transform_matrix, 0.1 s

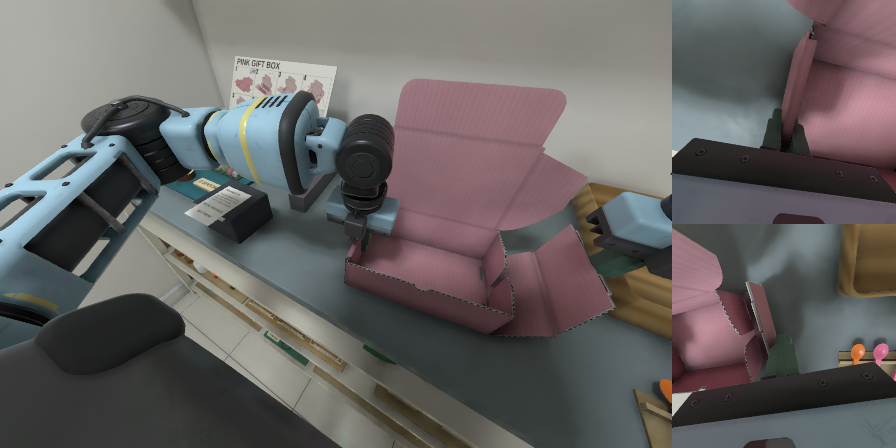R 536 -190 110, 14 10 -98, 9 -99 -9, 0. L 502 134 40, 13 2 -99, 9 -100 -1, 9. Base. Head 27 43. Camera 214 38 376, 65 34 -69, 46 -89 0
right matrix: 0.986 0.087 0.139 0.536 0.073 -0.992 0.105 -0.190 0.147 -0.093 -0.985 0.110; gripper: 0.000
left matrix: 0.987 0.088 0.134 0.502 0.086 -0.996 0.020 0.134 0.135 -0.009 -0.991 0.040; gripper: 0.009
base: 0.000 0.000 0.000
head: 0.479 0.755

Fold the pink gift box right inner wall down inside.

right matrix: 0.987 0.087 0.138 0.533 0.064 -0.985 0.162 -0.149 0.150 -0.151 -0.977 0.121; gripper: 0.015
left matrix: 0.988 0.088 0.130 0.502 0.085 -0.996 0.028 0.134 0.131 -0.017 -0.991 0.036; gripper: 0.004
